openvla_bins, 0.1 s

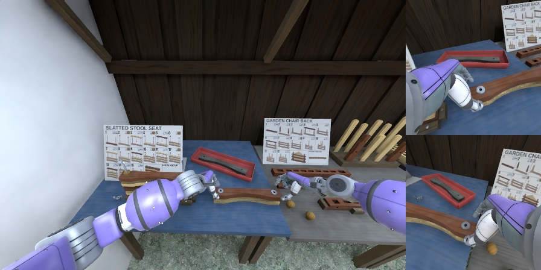R 340 245 598, -45 74 50, 3 -55 84, 37, tips 15 11 124, 15 82 125, 6 43 74, -10 40 66. L 60 242 604, 45 76 47, -3 54 -84, 37, tips 15 -11 124, 15 -82 126, 6 -44 74, -10 -41 66. Base. Head 2 33. Camera 1450, 0 -84 -55

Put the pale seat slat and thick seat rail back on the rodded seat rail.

128 132 130 128 128 128 97 128 128 128 128 128 128 128 128 128 128 128 128 128 132 130 128 128 128 99 128 128 128 128 128 128 128 128 128 128 128 128 128 128 128 128 128
